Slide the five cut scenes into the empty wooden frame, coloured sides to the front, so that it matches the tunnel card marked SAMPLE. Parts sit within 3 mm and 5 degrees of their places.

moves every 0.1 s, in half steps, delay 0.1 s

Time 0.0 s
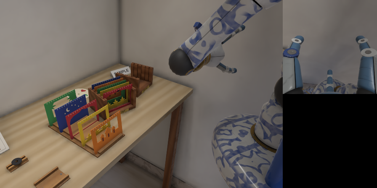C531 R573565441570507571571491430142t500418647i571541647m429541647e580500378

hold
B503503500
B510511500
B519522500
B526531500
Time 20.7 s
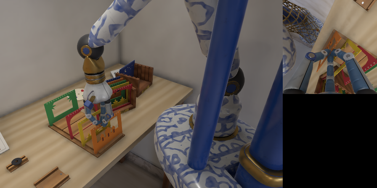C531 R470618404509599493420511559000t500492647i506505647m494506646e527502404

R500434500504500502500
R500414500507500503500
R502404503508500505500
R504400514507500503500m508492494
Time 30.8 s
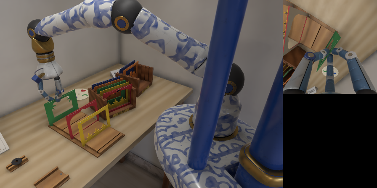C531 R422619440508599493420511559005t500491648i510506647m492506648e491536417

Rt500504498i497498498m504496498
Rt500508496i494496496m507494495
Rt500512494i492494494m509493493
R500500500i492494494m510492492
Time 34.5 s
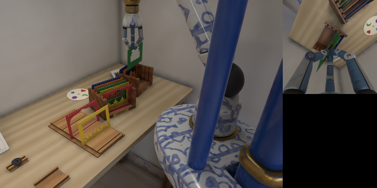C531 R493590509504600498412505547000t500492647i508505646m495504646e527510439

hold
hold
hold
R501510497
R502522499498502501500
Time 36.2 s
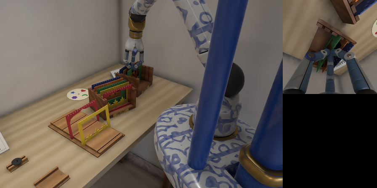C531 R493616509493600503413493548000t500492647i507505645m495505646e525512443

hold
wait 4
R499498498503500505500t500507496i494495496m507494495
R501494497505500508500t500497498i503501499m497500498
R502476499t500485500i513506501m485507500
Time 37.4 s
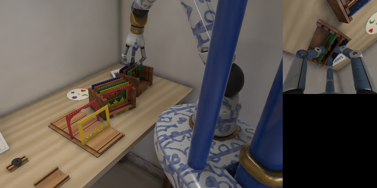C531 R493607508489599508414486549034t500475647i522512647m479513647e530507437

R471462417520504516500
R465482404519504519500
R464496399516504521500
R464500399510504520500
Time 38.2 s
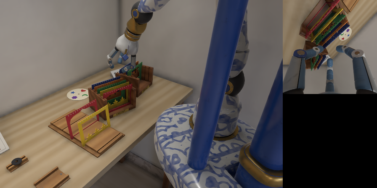C531 R478597469465590527424456548040t500472647i524514647m476514647e553494412

R462498403482500497500
R462498403478500488500
R459498403474500478500
R458498404476502473500
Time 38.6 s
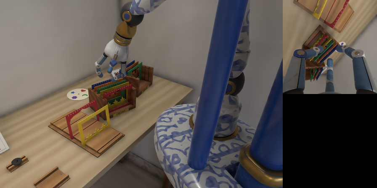C531 R469597444469594513423467554040t500472647i524514647m476514647e551494410

R459500405476502470500
R459506405480500468500
R458518408483500466500e411528483
R468542428485500469500
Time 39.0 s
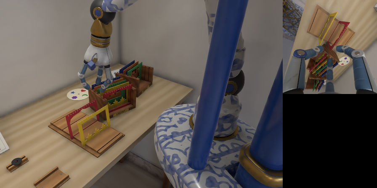C531 R461598423492600499419494558040t500472647i524514647m476514647e534498407

R480562454491500475500
R490560480495500484500
R496546493496500493500
R502524499
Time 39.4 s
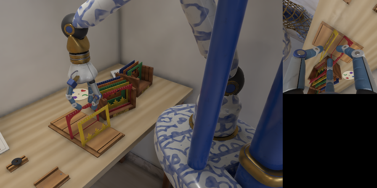C531 R457610414508599493420511559040t500472647i524514647m476514647e520505406

hold
hold
hold
hold
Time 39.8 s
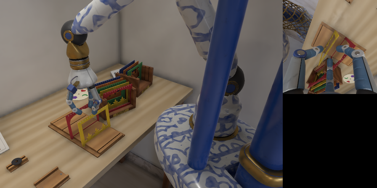C531 R458612414508599493420511559040t500472647i524514647m476514647e520505406

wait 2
R500514500t500505500i495497500m505497500
R502528499
R502532499t500505500i495497500m505497500
R502528499t500505500i495497500m505497500
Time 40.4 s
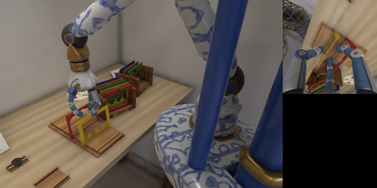C531 R458616413508599493420511559031t500476647i521512647m480512647e517507407

R503516501t500505500i495497500m505497500
Rt500505500i495497500m505497500
Rt500505500i494497499m505497499
Rt500505500i494497499m505497499
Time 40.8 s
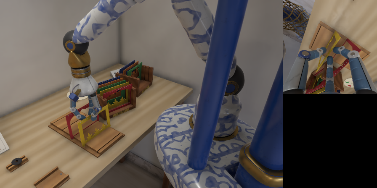C531 R458619414508599493420511559020t500482647i516509647m485509647e517507407

Rt500505500i495497500m505497500
Rt500505500i496498500
Rt500505500i496498500m504497500
Rt500505500i495497500m505497500
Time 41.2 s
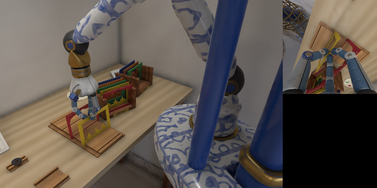C531 R458619413508599493420511559006t500488647i509505647m490506647e517507407

Rt500500499i499499500m505497500
Rt500503498i498498498m503498498
Rt500506496i494496495m506496495
Rt500510495i490494493m508494493
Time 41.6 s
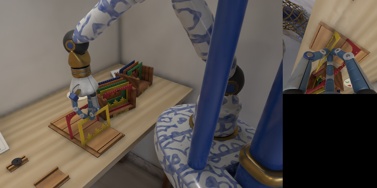C531 R458619413508599493420511559002t500489647i508505647m493504647e517507407

Rt500510496i490494494m509493494
hold
R500496500t500509496i491493495
R500482500m509493494
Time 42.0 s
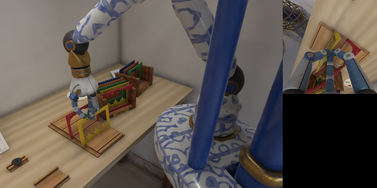C531 R458619413508599493420511559000t500491646i506504646m494504646e517507407

R500464500
R500440500504500502500
R500420500505500504500
R501406502506500506500
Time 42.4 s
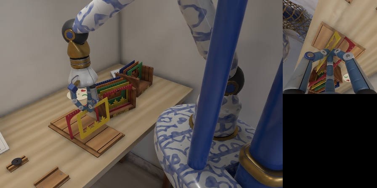C531 R458606413506600495419508559000t500491646i506504646m494504646e524503406

R505404508507500503500
R515412531
R524428556502498499500
R532454577
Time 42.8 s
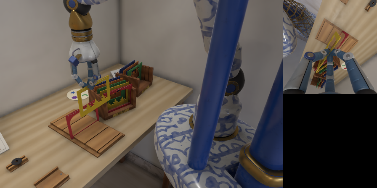C531 R461587420504600498419505558000t500491646i506504646m494504646e534498407

R538476590500496500500
R541492595499496498500
R540498593499496498500
R540500593500496500500i492492494m509492493
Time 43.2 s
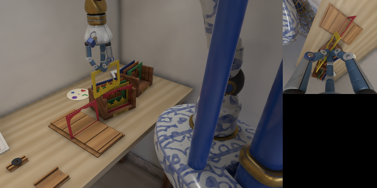C531 R470584441504600497417505556000t500491646i506504646m494504646e539497412

R542500592502496499500
R543500594502496499500
R540500593500496500500i490494494m510494494
R540500593500496500500e487508520
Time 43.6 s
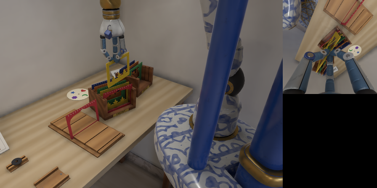C531 R479584462504600497416505553000t500491647i506504646m494504646e539498417

R540500593502494499500
R540500593
R541500595500496500500
R540500593501496502500
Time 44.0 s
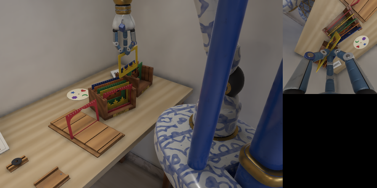C531 R488584483505600497414506550000t500491646i506504646m494504646e535500424

R539502591503496501500
R540506589
R534512580502498499500
R522522553
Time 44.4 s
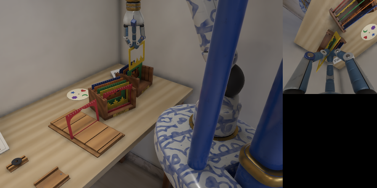C531 R496586502505600497412505548000t500491646i506504646m494504646e531505434

R512526526
R505516508
hold
R500500500
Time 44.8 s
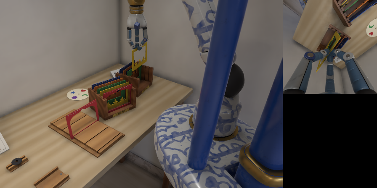C531 R498589506505600498412505548000t500491646i506504646m494504646e530507437

hold
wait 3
R502512499499498503500
R502522499500498504500
R500526500500500504500
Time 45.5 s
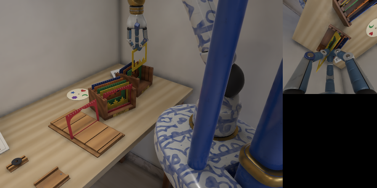C531 R498591506504600498412504547000t500491646i506504646m494504646e531506437

R500526500
R500528500501500502500
R500532500
R502544499502500503500
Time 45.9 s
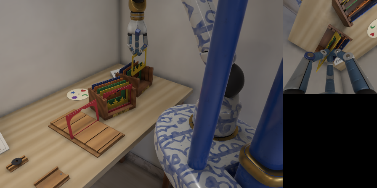C531 R498598506502600498412502547000t500491646i506504646m494504646e530507438

R502556499503500505500
R502562499505500508500
R502560499506500513500
R502546499504500510500
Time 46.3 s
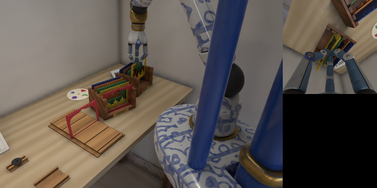C531 R498610506497600501412497547000t500491646i506504646m494504646e530509441

R502530499503500505500
R500514500
R502504499
hold
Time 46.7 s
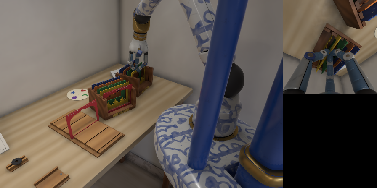C531 R498616506493600503412493547000t500491646i506504646m494504646e529509442

hold
hold
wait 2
R500498500502500503500t500504498i495497497m505497497
R500494500504500507500t500501500i499500500m501500500
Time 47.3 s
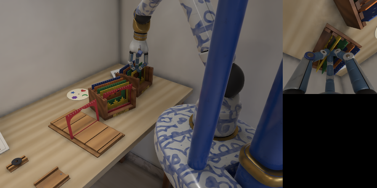C531 R498616506492600503412492547000t500491646i506505646m494505646e530509441

R500478500504500507500t500499500i501500500m499500500
R499458498t500498500i501500500m499500500e510484479
R495436492505502504500t500498499i502501499m498501499
R487424480512504507500t500498499i502501499m498501499
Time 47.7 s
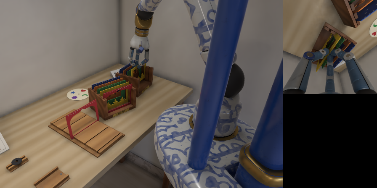C531 R497607505488599507413486547005t500488647i507506646m492506647e534505436

R474438452517506513500t500492500i508504500m492504500
R458462427520506516500t500487500i513506500m488506500
R448482415519506519500t500486501i514507501m486507501
R446494411518504521500t500491500
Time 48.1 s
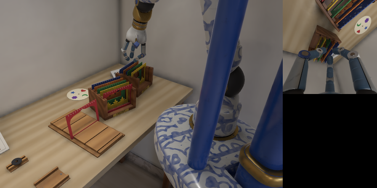C531 R489598491477595522418469548029t500476647i519511646m481511646e544497421

R449500412514502522500t500496500
R449500412507502522500m498501500
R447500413498502520500
R445500414495500518500i501500500
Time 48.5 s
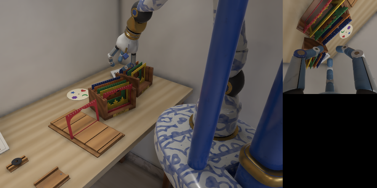C531 R476597472463588528425454547039t500472647i524514647m476514647e551494413

R445498414489500509500
R445498414484500501500
R444500415479500492500
R442498416474500481500
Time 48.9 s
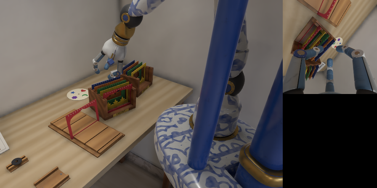C531 R464597452462590519426458553040t500472647i524514647m476514647e549494411

R442498416473500472500
R439500415474500467500
R439506415476500463500e399536491
R442518421481500462500
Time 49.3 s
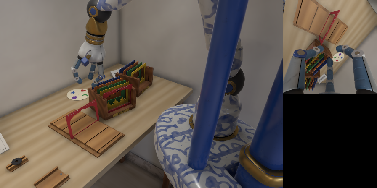C531 R452598433485599501420487559040t500472647i524514647m476514647e531500410

R456542438486500464500
R472564463491500470500
R486560483494500483500
R497544495496500493500
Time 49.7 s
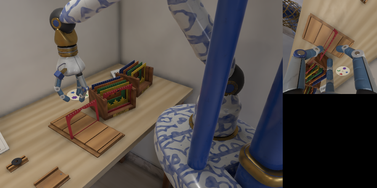C531 R445608423507600494420509559040t500472647i524514647m476514647e514509409

R501522502
hold
hold
hold
hold
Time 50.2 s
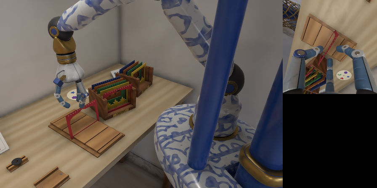C531 R445612423508599493420511559040t500472647i524514647m476514647e510512410

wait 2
R502514499t500505500i495497500m505497500
R503528498
R503532498t500505500i495497500m505497500
R503526498t500505500i495497500m505497500
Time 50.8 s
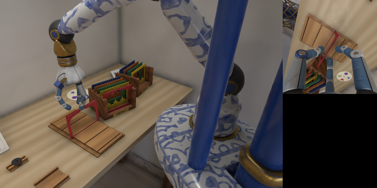C531 R446616422508599493420511559031t500476647i520512647m480512647e509513410

R502514499t500505500i495497500m505497500
Rt500505500i495497500m505497500
R500500500t500505500i495497500m505497500
Rt500505500i495497500m505497500
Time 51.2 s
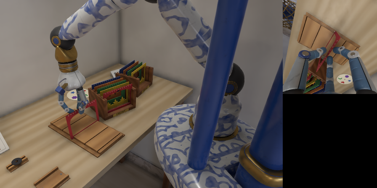C531 R446619422508599493420511559018t500482647i515508647m485508647e508514410

Rt500505500i494497500m505497500
Rt500505500i494497499m506497499
Rt500505500i494497499m506497499
Rt500505500i495497500m505497500
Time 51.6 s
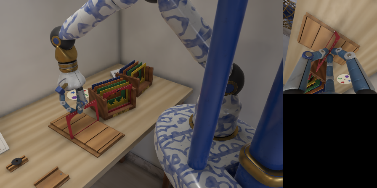C531 R446619422508599493420511559005t500488647i508505647m492505647e508514410

Rt500502499i498499499m502499499
Rt500505497i494496496m505496496
Rt500508495i491494493m509494493
Rt500509495i490493493m510493493
Ri489493493m511493493
hold
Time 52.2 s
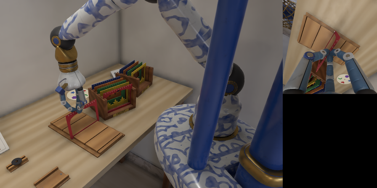C531 R446619422508599493420511559000t500490646i506504646m494504646e508514410

R500496500
R500482500
R500464500
R502442499504500502500t500509496
R502422499505500504500
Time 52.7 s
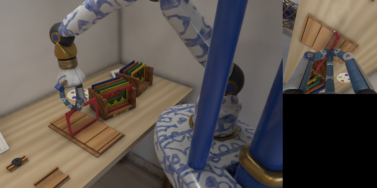C531 R446614422508599493420510559000t500490646i506504646m494504646e512511409

R503408501506500506500
R505404508506500506500
R520414528
R534428550502498499500
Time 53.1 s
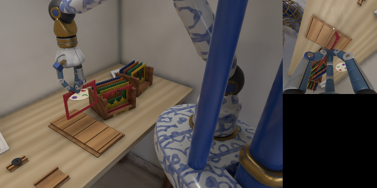C531 R447596423503600497419504559000t500491647i506504646m494504646e519506408

R545452566501496497500
R553476575499496498500
R559490581500496500500
R560498583500496500500
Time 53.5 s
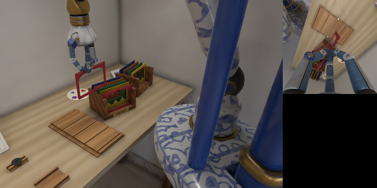C531 R458584439503600498418504557000t500491647i506504646m494504646e530500413

R557500582499496498500
R558500584501496497500
R560500583502496499500
R559498581500496500500
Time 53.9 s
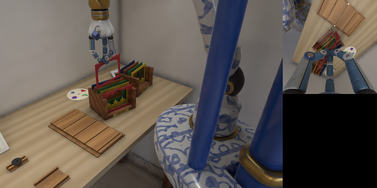C531 R471584458504600498416504554000t500491647i506504646m494504646e535499418

R559500581500496500500
R557500582502496499500e502504518
R557500582502496499500e497506521
R557500582500496500500
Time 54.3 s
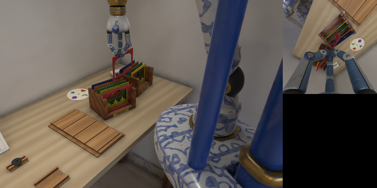C531 R483584476503600498414504551000t500491647i506504646m494504646e536499422

R560500583500496500500
R559502581502496499500
R554506577502496499500
R548514569
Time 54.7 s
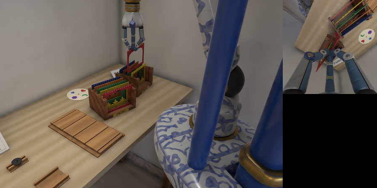C531 R496585495504600497413504548000t500491647i506504646m494504646e536502430

R533522548
R518524524
R505516508
hold
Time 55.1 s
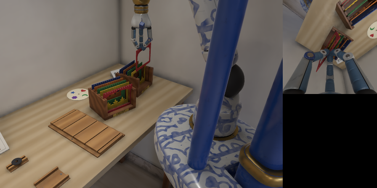C531 R503589504504600497412505548000t500491647i506504646m494504646e534504435

hold
hold
hold
R500500500500498500500
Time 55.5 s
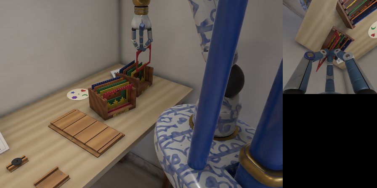C531 R503590504504600498412504548000t500491647i506504646m494504646e534504435

hold
hold
R501510497
R501522497501500502500
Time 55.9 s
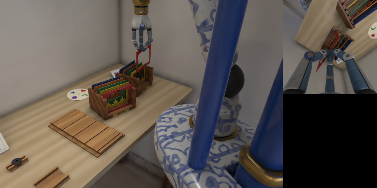C531 R503591504504600498412504547000t500491647i506504646m494504646e534504435

R501526497
R500526500501500502500
R500528500
R500530500501500502500
